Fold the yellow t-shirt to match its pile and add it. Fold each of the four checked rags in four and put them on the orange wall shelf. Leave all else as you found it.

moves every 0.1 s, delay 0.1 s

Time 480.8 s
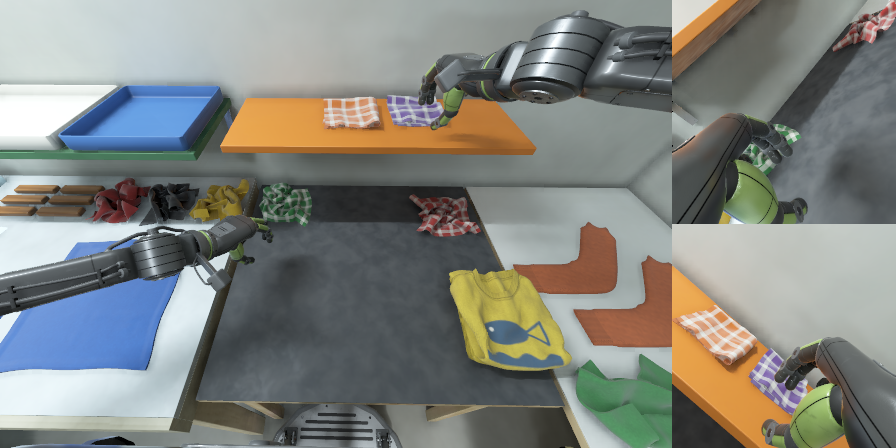C549 R543556362490591541478458588040t515519624i524574625m506574625r490540566l479539560e615517272 L456622336517595526449531420046t515483624i524423625m506423625r490460566l478461560e374564262

R480511472498491500500e503502497
R480514480499491499500
R480520485499492499500
R479527488499492500500
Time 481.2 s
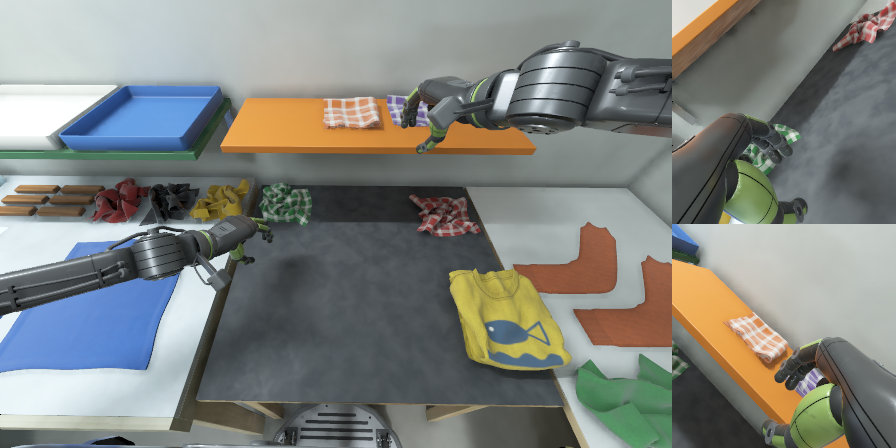C549 R533564352486591538465460585040t515519624i524574625m506574625r490540566l479539560e615519273 L456622336517595526449531420046t515483624i524423625m506423625r490460566l478461560e374564263

R479533490499491500500
R480537492499491500500
R480538494499492500500e494518518
R480537497500492500500e491518519
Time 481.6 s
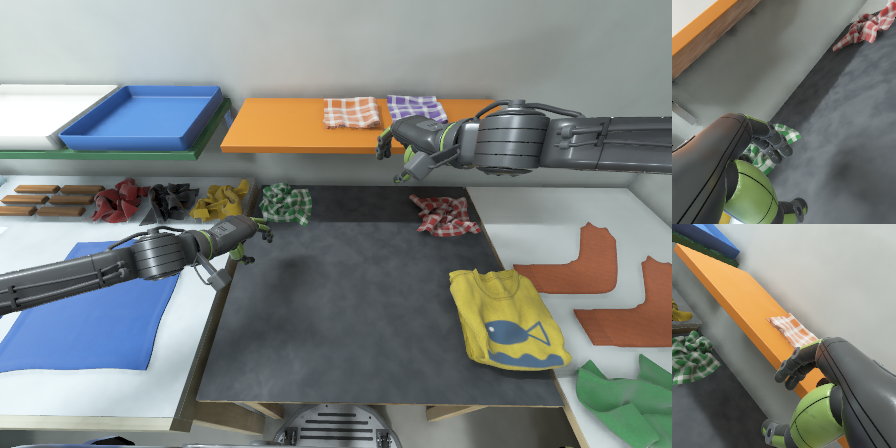C549 R525578349482592535456461581040t515519624i524574625m506574625r490540566l479539560e613526280 L456622336517595526449531420046t515483624i524423625m506423625r490460566l478461560e374564263

R480536499500492500500
R482536501499493500500
R482536503500493500500
R482536505500493500500
